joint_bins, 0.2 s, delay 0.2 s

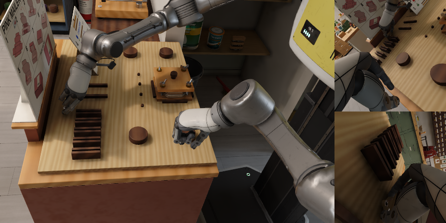R joints 39 37 -42 74 67 -39 -66, 784 -247 32, 54 -11 -84, 20 98 0, 16, tips 15 29 134, 16 75 135, 7 48 68, -11 46 60. L joints 65 51 -100 135 14 -64 86, 473 55 126, 0 0 -100, -83 55 0, 6, tips 16 -34 135, 17 -67 136, 7 -47 80, -11 -44 71. Torso joints 821. Base. Camera 741 522 735, -28 -67 -69, -95 28 11

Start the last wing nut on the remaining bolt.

128 128 128 128 128 128 128 45 128 127 128 129 129 128 128 128 128 128 128 128 128 128 128 128 128 128 128 16 128 128 128 128 128 128 128 128 128 128 128 128 128 128 128 128
